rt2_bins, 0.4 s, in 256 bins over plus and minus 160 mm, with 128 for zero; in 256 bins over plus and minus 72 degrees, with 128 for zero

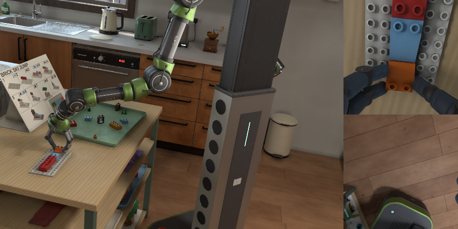R 307 -570 98, 4 -6 -100, -83 -56 0, 126, tips 0 -75 146, 12 74 147, -12 74 147. L 229 674 31, -1 -3 -100, 64 76 -3, 25, tips 0 21 144, 12 -22 146, -12 -22 146. Base. Camera -1173 1130 814, 75 -54 -38, -54 -83 12

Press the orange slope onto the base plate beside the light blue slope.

0 128 128 128 128 128 128 0 128 128 128 128 128 128 128 128 128 128 127 120 128 128 128 234 128 128 128 128 128 128 128 128 128 128 128 128
